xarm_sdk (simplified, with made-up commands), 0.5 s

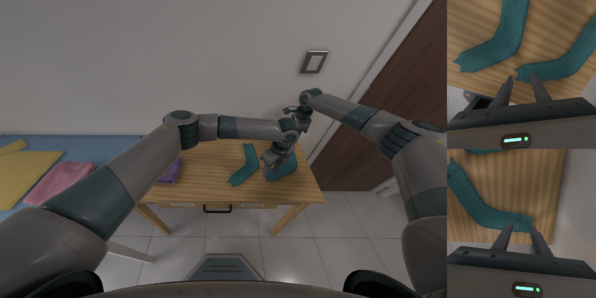R 710 -372 829, -4 1 -100, 99 -14 -4, 47. L 516 -220 826, 1 -3 -100, 46 -89 3, 47. Base. Head 0 48. Camera 136 -3 1417, 67 0 -75, 0 -100 0
right.set_servo_cartesian([710.4, -371.5, 829.2, -177.5, -0.3, 81.7])
right.set_gripper_position(315)
left.set_servo_cartesian([515.5, -220.1, 826.1, 178.4, 0.2, 27.6])
left.set_gripper_position(313)
base.move(0.0, 0.0, 0.0)
head.move(-0.1, 48.0)

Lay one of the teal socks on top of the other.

right.set_servo_cartesian([717.9, -372.0, 791.0, -177.1, 0.0, 81.7])
right.set_gripper_position(174)
left.set_servo_cartesian([522.2, -234.2, 791.5, 177.1, 0.0, 27.7])
left.set_gripper_position(179)
base.move(0.0, -0.1, 0.0)
head.move(-0.2, 48.0)
